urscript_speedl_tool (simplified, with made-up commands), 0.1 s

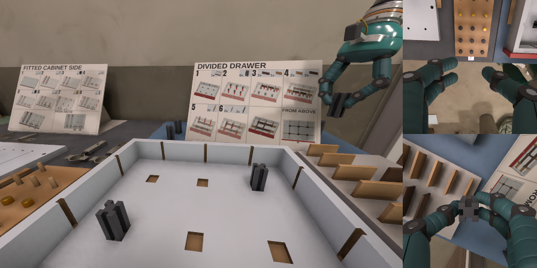R 325 53 321, -22 97 -10, -39 1 92, 15, tips 0 -18 145, 12 15 147, -12 15 146. L -348 -35 87, 1 100 0, 99 -1 -12, 31, tips 0 25 146, 12 -24 147, -12 -23 147. Base. Head -15 23. Camera 199, 0 40 92, 100 0 0

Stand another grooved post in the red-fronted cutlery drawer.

right: speedl(in_tool([0.220, -0.016, 0.097, 0.16, 0.03, -0.52]), a=5)
right: rq_move(254)
right: set_thumb([0.000, 0.000, 0.000])
right: set_index([0.000, 0.000, 0.000])
right: set_middle([0.000, 0.000, 0.000])
left: speedl(in_tool([0.000, 0.000, 0.000, 0.00, 0.00, 0.00]), a=5)
left: rq_move(192)
left: set_thumb([0.000, 0.000, 0.000])
left: set_index([0.000, 0.000, 0.000])
left: set_middle([0.000, 0.000, 0.000])
set_base([0.000, 0.000, 0.00])
set_head([0.00, 0.00])
